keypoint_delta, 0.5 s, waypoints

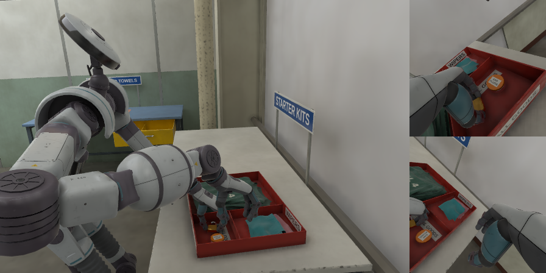R 79 526 819, 0 100 0, 93 0 36, 64, tips 21 16 153, 30 99 154, 6 100 155. L 3 714 1044, 0 100 -1, -99 0 14, 35, tips 21 -28 153, 30 -84 154, 5 -83 155. Base. Camera 1539, -1 29 96, 100 4 0

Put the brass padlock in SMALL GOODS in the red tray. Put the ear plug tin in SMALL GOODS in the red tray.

R500500500504499501496500497t500499500i500500500m500500500 L500500500494500501506500499t500504500i500497500m500497500 B500500500
